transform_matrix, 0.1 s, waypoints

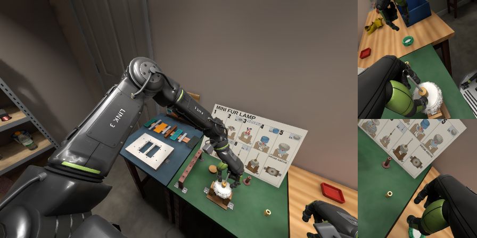R 360 -250 167, -1 1 -100, 100 6 -1, 14, tips 15 26 124, 15 67 126, 6 44 74, -10 40 66, -21 39 59. L 396 -15 142, -27 1 -96, 7 100 -1, 17, tips 15 -25 124, 15 -69 125, 7 -43 74, -10 -40 66, -22 -40 59. Base. Camera 100 38 635, 71 37 -61, 46 -89 0
right matrix: -0.065 0.998 -0.007 0.360 0.998 0.065 0.005 -0.250 0.006 -0.007 -1.000 0.167; gripper: 0.014; thumb: 0.015 0.026 0.124; index: 0.015 0.067 0.126; middle: 0.006 0.044 0.074; ring: -0.010 0.040 0.066; little: -0.021 0.039 0.059
left matrix: -0.961 0.069 -0.266 0.396 0.069 0.998 0.009 -0.015 0.266 -0.010 -0.964 0.142; gripper: 0.017; thumb: 0.015 -0.025 0.124; index: 0.015 -0.069 0.125; middle: 0.007 -0.043 0.074; ring: -0.010 -0.040 0.066; little: -0.022 -0.040 0.059
base: 0.000 0.000 0.000

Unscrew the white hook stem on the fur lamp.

right matrix: -0.065 0.998 -0.007 0.360 0.998 0.065 0.005 -0.250 0.005 -0.007 -1.000 0.166; index: 0.014 0.068 0.126; little: -0.021 0.039 0.060
left matrix: -0.873 0.422 -0.243 0.395 0.409 0.906 0.105 -0.016 0.264 -0.008 -0.964 0.141; index: 0.015 -0.070 0.125; little: -0.021 -0.040 0.059
